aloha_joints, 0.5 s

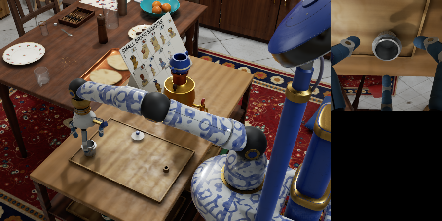R joints -29 62 -43 56 39 75 -69, 662 112 86, 0 0 -100, 47 88 0, 96, tips 0 -56 146, 48 28 146, -49 28 147. Torso joints 490. Base. Camera -138 959 1209, 36 -67 -65, -88 -48 0
[-0.507, 1.077, -0.757, 0.974, 0.677, 1.304, -1.203, 0.68, 0.000, -0.056, 0.146, 0.048, 0.028, 0.146, -0.049, 0.028, 0.147, 0.490, 0.000, 0.000, 0.000]

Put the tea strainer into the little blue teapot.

[-0.513, 1.107, -0.763, 0.988, 0.701, 1.272, -1.215, 0.43, 0.000, -0.038, 0.146, 0.030, 0.017, 0.145, -0.031, 0.018, 0.146, 0.490, 0.000, 0.000, 0.000]
